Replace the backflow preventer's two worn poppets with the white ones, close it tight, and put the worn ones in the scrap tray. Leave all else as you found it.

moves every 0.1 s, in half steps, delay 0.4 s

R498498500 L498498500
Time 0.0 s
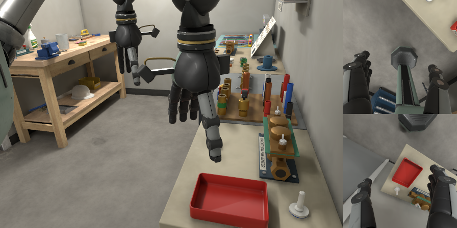C525 R509562349499600500470500595126t500425645i523574647m500574647r477574647e459484295 L469559440500600500529500404126t500576645i523426647m500426647r477426647e406477484

hold
R498496498
R497494494500500498500 L496500502
R497492490
R500490484500502498500
R501488478e489494491
R501488474502502498500e483492488
R499486470502502496500e482492484
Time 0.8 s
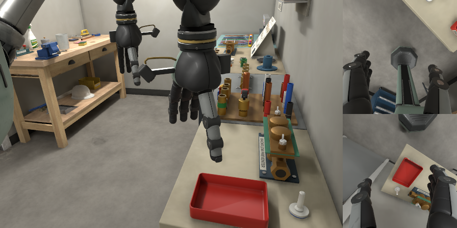C525 R509562348500600500470500595126t500425645i523574647m500574647r477574647e458484294 L469559440500600500529500404126t500576645i523426647m500426647r477426647e406477484

R498482466e480494480
R496480461502502496500e478494477
R497482457502502496500e475494475
R495482455503502494500e471494472
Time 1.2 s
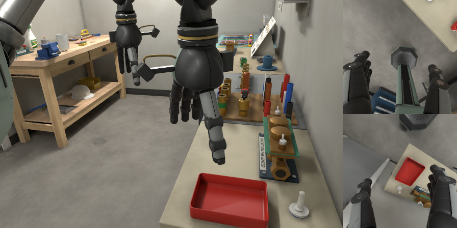C525 R510560344501600501471499596126t500425645i523574647m500574647r477574647e455483291 L469559440500600500529500404126t500576645i523426647m500426647r477426647e406477484

R493482453505502495500e469496470
R492482451504502496500e467498470
R490482448506502497500e465500468
R488484448506500497500e464504464
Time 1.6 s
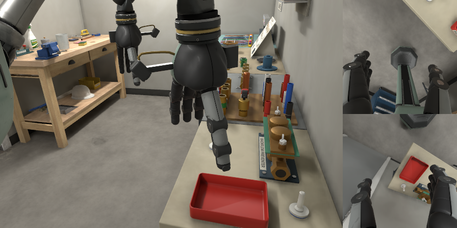C525 R510556336504600503473498596126t500425645i523574647m500574647r477574647e450481285 L469559440500600500529500404126t500576645i523426647m500426647r477426647e406477484

R486488450509500495500e464508464
R484490450509500495500e460512461
R479494451510498497500e460514463
R479498455512498497500e462518461
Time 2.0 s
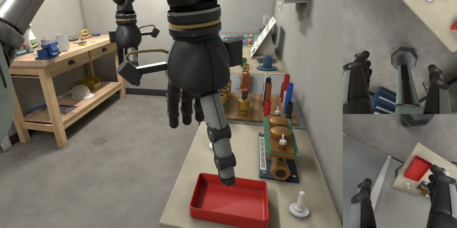C525 R509553325507599507474495596126t500425645i523574647m500574647r477574647e441481277 L469559440500600500529500404126t500576645i523426647m500426647r477426647e406477484

R479500459513496495500e462524459
R476504463513494495500e462528461
R475510471514494498500e464532462
R474514477516492498500e468538462
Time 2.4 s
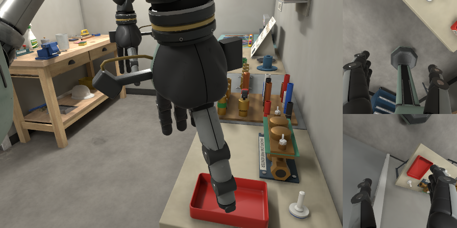C525 R506551314510598515473488596126t500425645i523574647m500574647r477574647e432484268 L469559440500600500529500404126t500576645i523426647m500426647r477426647e406477484

R476516485519490496500e470542464
R477520493519488496500e474546465
R476520501519486496500e480550467
R477522509521482494500e485556470
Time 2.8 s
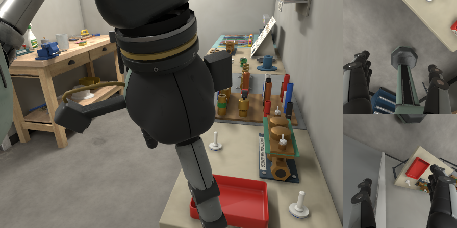C525 R501552306512596526469478593126t500425645i523574647m500574647r477574647e423491258 L469559440500600500529500404126t500576645i523426647m500426647r477426647e406477484

R480524518521480494500e491556475
R481524528521480494500e497558477
R484526536519482494500e506562481
R487528543519484496500e516566484
